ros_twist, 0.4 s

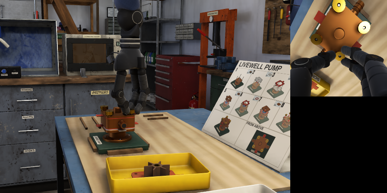R 588 -26 135, 0 0 -100, 92 40 0, 11, tips 0 -18 176, 15 14 178, -15 17 178. Base. Camera 152 -927 331, 47 87 -16, 88 -47 1

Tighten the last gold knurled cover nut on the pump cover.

twist: {linear: {x: 0.001, y: -0.003, z: 0.001}, angular: {x: 0.01, y: 0.00, z: 1.33}}
gripper: {position: 0.017}
thumb: {thumb_x: 0.000, thumb_y: -0.024, thumb_z: 0.005}
index: {index_x: 0.000, index_y: 0.018, index_z: 0.005}
middle: {middle_x: 0.000, middle_y: 0.020, middle_z: 0.005}
cmd_vel: {linear: {x: 0.000, y: 0.000}, angular: {z: 0.000}}
